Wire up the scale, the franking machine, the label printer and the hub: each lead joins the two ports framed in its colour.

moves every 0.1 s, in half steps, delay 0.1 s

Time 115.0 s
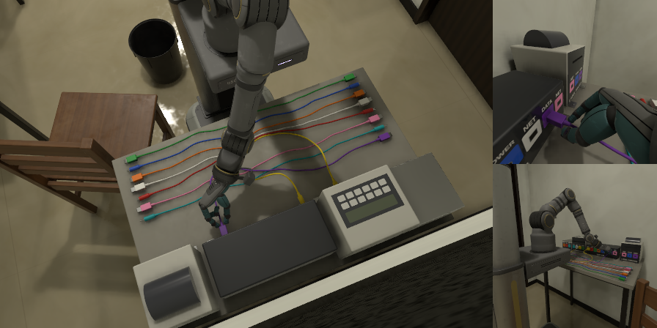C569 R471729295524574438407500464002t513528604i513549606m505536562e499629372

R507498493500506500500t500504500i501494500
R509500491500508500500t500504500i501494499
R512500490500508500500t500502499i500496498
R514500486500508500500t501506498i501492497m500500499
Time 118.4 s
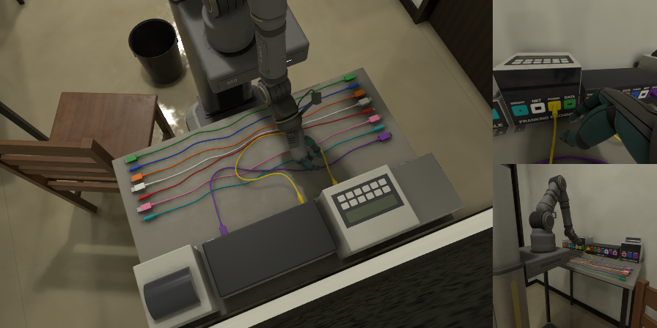C569 R538720334566575490486500401010t513523604i513555606m506537562e498614389

R609522556500454498500
R609528554500454498500
R602534549500456500500
R593536542500460500500
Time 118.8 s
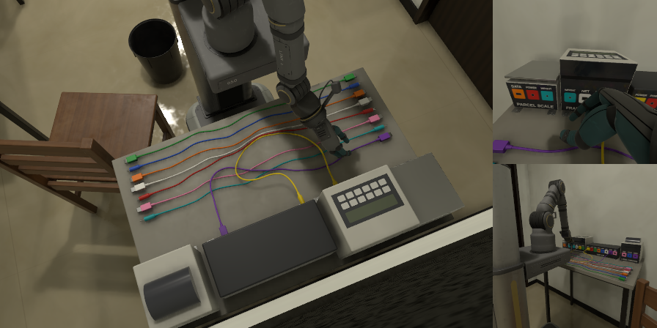C569 R558725344566574509514500401010t513523604i513555606m506537562e505619386

R576532535500468500500
R557524524502478498500
R532514515502488500500
hold
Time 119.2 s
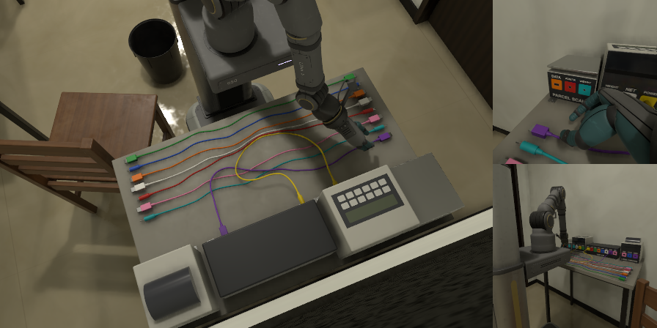C569 R571730351563574521532500405010t513523604i513555606m506537562e510624383

R502500502500498500500
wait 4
R498498498
hold
R498498498
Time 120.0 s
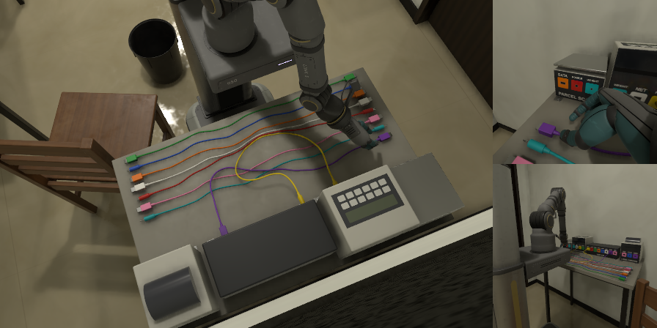C569 R572730351563575522533500406010t513523604i513555606m506537562e510624383

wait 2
R510506503500498500500
R523514507
R539522512500496498500
R543528512500494498500
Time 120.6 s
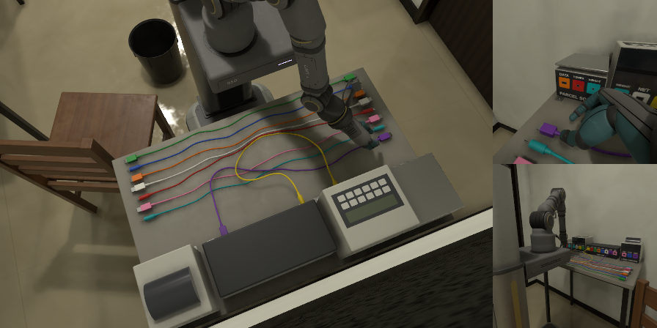C569 R573731352563575523534500406010t513523604i513555606m506537562e511625382

R533532509
R520532505e529530496
R508526501e522522499
R502518500e514516500
